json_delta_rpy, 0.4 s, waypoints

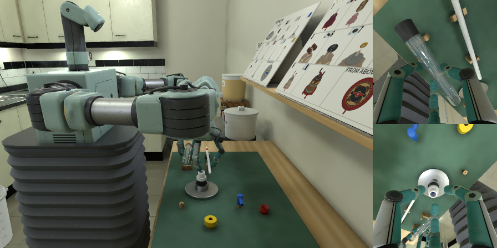R 432 -67 979, 0 1 -100, -100 -3 0, 45, tips 0 -31 147, 26 15 147, -26 15 147. L 370 166 929, -3 -9 -100, 100 -3 -3, 39, tips 0 21 149, 25 -18 148, -25 -18 147. Base. Camera 407 -809 1324, -4 96 -27, 100 3 -2

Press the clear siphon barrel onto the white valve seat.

{"right": {"position": {"x": 44.9, "y": -120.6, "z": 8.1}, "rotation": {"roll": -0.5, "pitch": 0.1, "yaw": 7.6}, "grip": 0.32, "thumb": {"thumb_x": 0.0, "thumb_y": -0.3, "thumb_z": 0.0}, "index": {"index_x": 0.7, "index_y": 0.2, "index_z": 0.0}, "middle": {"middle_x": -0.7, "middle_y": 0.5, "middle_z": 0.0}}, "left": {"position": {"x": 18.8, "y": -66.5, "z": 43.9}, "rotation": {"roll": -26.8, "pitch": 6.3, "yaw": -10.3}, "grip": 0.17, "thumb": {"thumb_x": 0.0, "thumb_y": -26.8, "thumb_z": -14.3}, "index": {"index_x": -10.5, "index_y": 17.7, "index_z": -6.4}, "middle": {"middle_x": 10.7, "middle_y": 18.5, "middle_z": -6.6}}, "base": {"forward": 0.0, "left": 0.1, "turn_left": 0.0}}
